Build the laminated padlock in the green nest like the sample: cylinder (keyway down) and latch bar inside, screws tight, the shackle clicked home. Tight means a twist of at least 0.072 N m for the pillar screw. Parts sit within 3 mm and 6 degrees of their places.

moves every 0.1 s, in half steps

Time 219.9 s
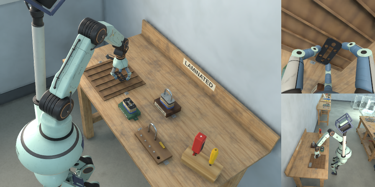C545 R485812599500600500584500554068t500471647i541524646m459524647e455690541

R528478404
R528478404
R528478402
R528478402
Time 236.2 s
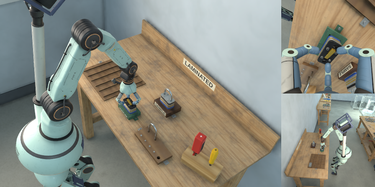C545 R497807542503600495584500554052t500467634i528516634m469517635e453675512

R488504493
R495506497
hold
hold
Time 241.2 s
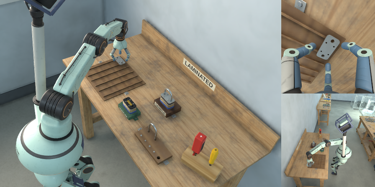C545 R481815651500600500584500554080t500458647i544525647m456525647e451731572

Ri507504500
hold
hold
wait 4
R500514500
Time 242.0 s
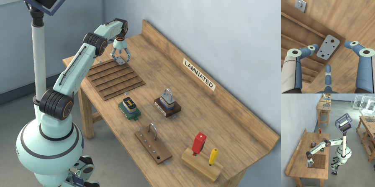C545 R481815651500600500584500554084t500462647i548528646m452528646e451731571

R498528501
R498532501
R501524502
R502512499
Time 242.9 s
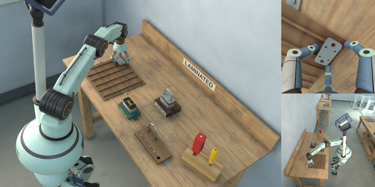C545 R481821651500600500584500554082t500464647i547528646m453528646e452734572

Rt500507500i493496500m507496500
Rt500504500
Rt500506499
Rt500508499i498498500m504497500
Rt500509498i497497500m505496500
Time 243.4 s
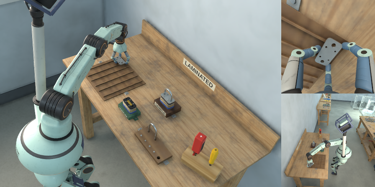C545 R481821651500600500584500554069t500471647i542525647m458525647e452734572

Rt500509498i497496500m505495500
Ri496494500m505494500
Rt500508497i495493500m505493500
Rm505491500
hold
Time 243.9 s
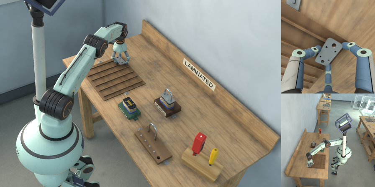C545 R481821651500600500584500554068t500471647i542524647m458524647e452734572

R501498498
R503484487
R505468472
R510464446
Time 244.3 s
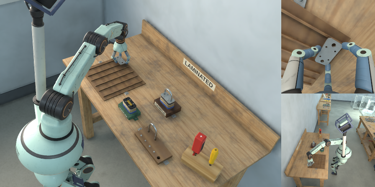C545 R482817646500600500584500554068t500471647i541524647m458524647e452728570

R514470422
R517476409
R518480398
R519482393
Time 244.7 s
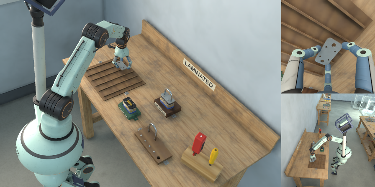C545 R485812626500600501584499554068t500471647i541524647m458523647e455708558

R521482391
R521482391
R521482391
R521482391
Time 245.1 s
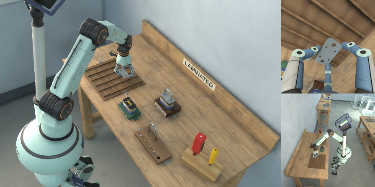C545 R490808602500600501584499554068t500471647i541524647m458523647e456693544

R521484391
R521484391
R521482391
R519482393
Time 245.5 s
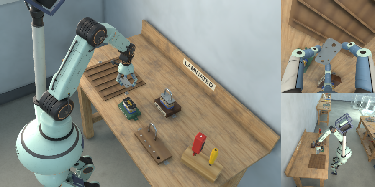C545 R494805579500600501584499554068t500471647i541524647m458523647e456683529

R519482393
R521482393
R522484395
R519490402
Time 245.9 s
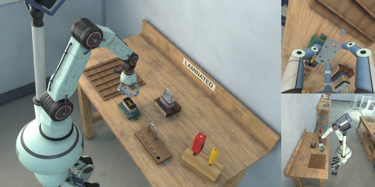C545 R498801556500600501584500554068t500471647i541524647m458523647e453676516

R518498410
R513512432
R509522454
R506518476
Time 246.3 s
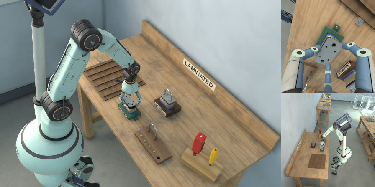C545 R500804542500600500584500554068t500471647i541524647m458523647e454675510

hold
hold
hold
R501506502498498501500
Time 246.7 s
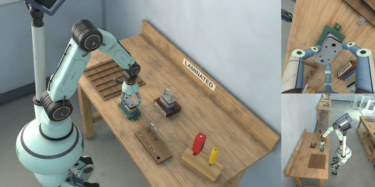C545 R500805542500600500584500554068t500471647i541524647m458523647e454675510

R501512502
hold
hold
R500500500
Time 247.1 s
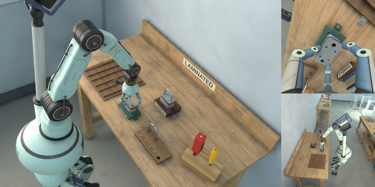C545 R500806542500600499583501555068t500471647i541524647m458523647e455676511

hold
Rt500493500i508505500m492505500
Rt500492500
Rt500492500i508505500m492505500
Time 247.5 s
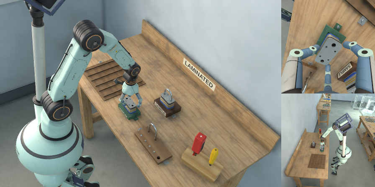C545 R500806542500600499583501555081t500465647i547528647m452527648e455676511

Rt500491500i508505499m492505499
Rt500492500i508504499m492505499
Rt500492499
Rt500494500i504502500
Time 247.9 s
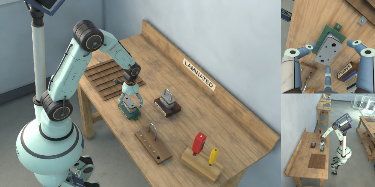C545 R500806542500600499583501555099t500455647i555532646m444532647e455676511

Rt500497500i502501500m499501500
hold
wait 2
R502480493t500508494i490494500m510495500
R506460482t500510491
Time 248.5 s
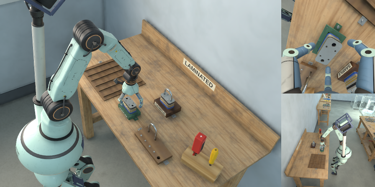C545 R500806542500600499583501555102t500454647i556532647m443532647e454675511

R513456461t500510490i490494500m510495500
R520462443t500513491i490494500m510494500
R529468428t500510494i490494498m510494499
R532472417i490494495m510494496
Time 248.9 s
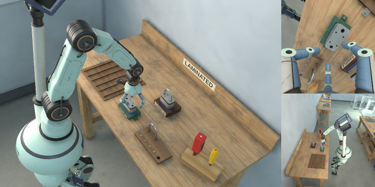C545 R504796531500600500583500555068t500471634i541524646m458524647e449671504

R534476410i490494490m510494491
R535480406t500500499i488493488m512493487
R534492408t500499500i490494491m510494490
R533504413498502499500t500494506i490494495m510494494
